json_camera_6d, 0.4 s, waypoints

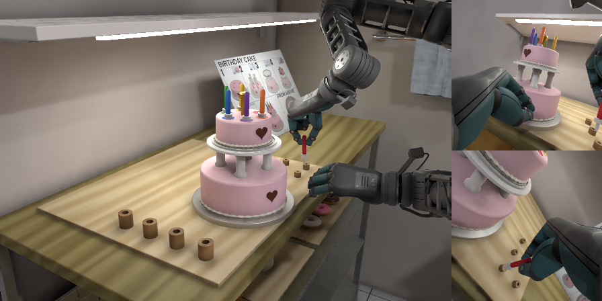R 191 -25 974, 12 78 62, -93 -13 34, 0, tips 15 36 124, 16 55 125, 7 44 67, -10 40 59. L 195 68 845, -48 22 85, 86 32 40, 0, tips 14 -42 123, 21 -51 125, 4 -51 125, -13 -51 122. Base. Camera 1288, 0 -94 -34
{"right": {"position": [0.191, -0.025, 0.974], "rotation": [-0.342, 0.613, -0.712, -0.933, -0.128, 0.337], "gripper": 0.000, "thumb": [0.015, 0.036, 0.124], "index": [0.016, 0.055, 0.125], "middle": [0.007, 0.044, 0.067], "ring": [-0.010, 0.040, 0.059]}, "left": {"position": [0.195, 0.068, 0.845], "rotation": [0.181, -0.923, 0.340, 0.858, 0.317, 0.404], "gripper": 0.000, "thumb": [0.014, -0.042, 0.123], "index": [0.021, -0.051, 0.125], "middle": [0.004, -0.051, 0.125], "ring": [-0.013, -0.051, 0.122]}, "base": [0.000, 0.000, 0.000]}

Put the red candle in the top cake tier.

{"right": {"position": [0.143, -0.097, 0.909], "rotation": [-0.294, 0.625, -0.723, -0.951, -0.113, 0.289], "gripper": 0.000, "thumb": [0.017, 0.047, 0.120], "index": [0.018, 0.045, 0.122], "middle": [0.007, 0.044, 0.063], "ring": [-0.010, 0.042, 0.056]}, "left": {"position": [0.194, 0.068, 0.845], "rotation": [0.181, -0.923, 0.340, 0.858, 0.317, 0.404], "gripper": 0.000, "thumb": [0.015, -0.044, 0.123], "index": [0.022, -0.049, 0.125], "middle": [0.004, -0.051, 0.125], "ring": [-0.013, -0.051, 0.122]}, "base": [0.000, 0.000, 0.000]}
